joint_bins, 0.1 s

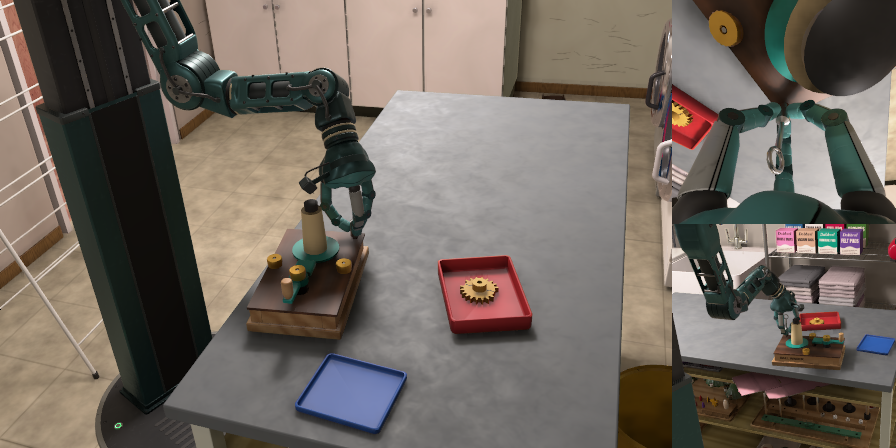R joints -24 11 85 -35 -71 -120, 489 115 78, 7 2 -100, -85 52 -5, 8, tips 0 -13 152, 11 6 150, -10 6 151. Torso joints 821. Base. Camera 1246 -664 747, -61 59 -52, 73 68 -7

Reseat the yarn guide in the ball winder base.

128 128 127 128 129 129 45 128 128 128 128 128 128 128 128 128 128 128 128 128
